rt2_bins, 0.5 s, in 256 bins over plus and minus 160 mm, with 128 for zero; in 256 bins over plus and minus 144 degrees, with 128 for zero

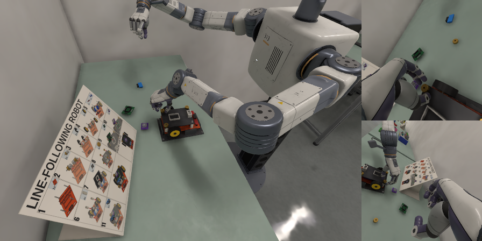R 589 -320 288, 12 32 -94, 35 87 34, 27, tips 17 18 106, 16 76 107, 6 44 74, -10 40 66, -22 39 59. L 556 -42 87, 0 0 -100, -80 59 0, 25, tips 15 -27 124, 23 -67 125, 7 -67 125, -10 -40 66, -21 -39 60. Base. Camera 646 549 657, -20 -65 -73, -97 25 4

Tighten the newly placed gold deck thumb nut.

0 128 128 128 128 128 128 183 128 128 128 128 128 128 128 128 128 128 128 128 128 128 128 129 129 128 128 128 183 189 128 128 128 128 128 128 128 128 128 128 128 128 128 128 128 128 128 128
